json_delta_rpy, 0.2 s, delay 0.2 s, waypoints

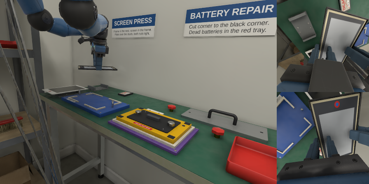R 463 107 163, 14 22 -97, 54 80 26, 25. L 526 200 166, -15 -22 -96, -53 -81 27, 25. Base. Camera -109 -552 244, 80 54 -24, 57 -82 6

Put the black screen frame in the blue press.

{"right": {"position": {"x": -71.3, "y": -37.6, "z": -30.0}, "rotation": {"roll": 0.4, "pitch": -0.1, "yaw": -25.6}, "grip": 0.25}, "left": {"position": {"x": -50.9, "y": -84.3, "z": -30.0}, "rotation": {"roll": -1.3, "pitch": 0.8, "yaw": -25.4}, "grip": 0.25}, "base": {"forward": 0.1, "left": 0.1, "turn_left": 0.0}}
